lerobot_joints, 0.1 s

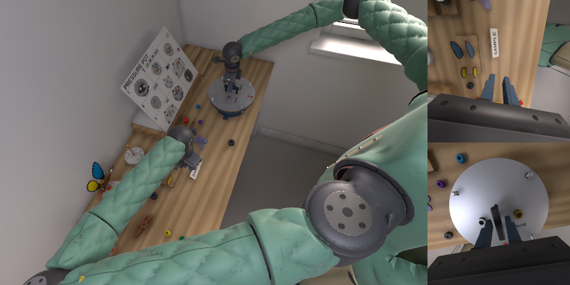R joints 82 33 -104 96 -100 72 32, 779 -89 135, 0 1 -100, 55 -84 -1, 28. L joints 85 70 -110 131 72 -73 -8, 538 328 180, 0 0 -100, -95 -31 0, 18. Torso joints 833. Base. Camera 126 475 1073, 42 -28 -86, -61 -79 -4
{"right_j1.pos": 81.6, "right_j2.pos": 33.1, "right_j3.pos": -103.7, "right_j4.pos": 96.0, "right_j5.pos": -99.6, "right_j6.pos": 72.2, "right_j7.pos": 32.2, "right_grip.pos": 25, "left_j1.pos": 85.0, "left_j2.pos": 69.7, "left_j3.pos": -109.8, "left_j4.pos": 130.9, "left_j5.pos": 71.5, "left_j6.pos": -72.6, "left_j7.pos": -7.7, "left_grip.pos": 16, "t1.pos": 832.9, "forward.pos": 0.0, "left.pos": 0.0, "turn_left.pos": 0.0}

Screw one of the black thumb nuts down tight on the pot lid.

{"right_j1.pos": 82.9, "right_j2.pos": 33.4, "right_j3.pos": -103.1, "right_j4.pos": 98.1, "right_j5.pos": -98.8, "right_j6.pos": 73.6, "right_j7.pos": 30.6, "right_grip.pos": 25, "left_j1.pos": 85.0, "left_j2.pos": 69.8, "left_j3.pos": -109.8, "left_j4.pos": 130.9, "left_j5.pos": 71.5, "left_j6.pos": -72.6, "left_j7.pos": -7.7, "left_grip.pos": 16, "t1.pos": 833.0, "forward.pos": 0.0, "left.pos": 0.0, "turn_left.pos": 0.0}
